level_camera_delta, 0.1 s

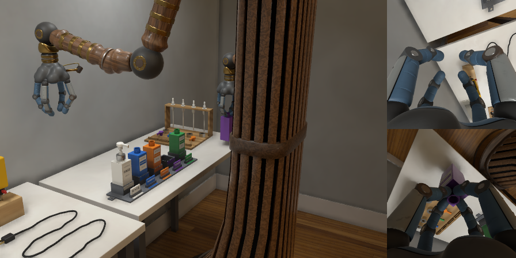R 192 522 1947, 0 100 0, -61 0 -79, 21, tips 0 -14 177, 19 -1 174, 0 27 178, -20 0 175. L -527 357 1379, 0 100 0, 99 0 -10, 50, tips 0 35 178, 34 0 179, 0 -35 179, -35 0 179. Base. Camera 698, 0 30 95, 100 0 0

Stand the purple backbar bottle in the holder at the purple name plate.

R470488453500499500486t500513492i489500494m500479489r511500494 L500500500500500500501i500500500m500500500r500500500 B500500500
